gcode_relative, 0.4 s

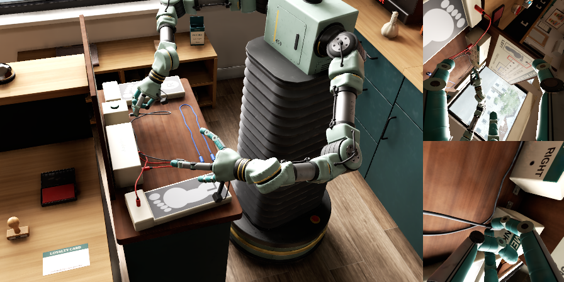R 623 -192 46, 59 2 -81, 77 -31 56, 17, tips 0 27 100, 11 -2 141, -11 -3 141. L 629 285 231, 44 -85 -28, 86 30 42, 142, tips 0 82 147, 71 -41 147, -71 -41 147. Base. Camera 1048 1059 1122, -38 -62 -68, -87 50 3

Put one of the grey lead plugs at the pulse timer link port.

T1 G91 G1 X-1.3 Y0.2 Z-0.1 A0.0 B0.0 C0.0 S2.4
T2 G91 G1 X0.5 Y-0.1 Z-0.3
